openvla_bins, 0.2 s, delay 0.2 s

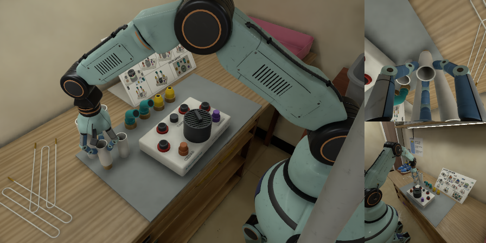R -252 75 830, 0 71 70, -97 -18 18, 33, tips 0 -24 146, 23 13 146, -20 12 146. Base. Camera 756, 1 -71 -70

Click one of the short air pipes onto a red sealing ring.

153 108 115 127 117 116 32 128 129 127 126 128 127 129 128 127 128 128 128
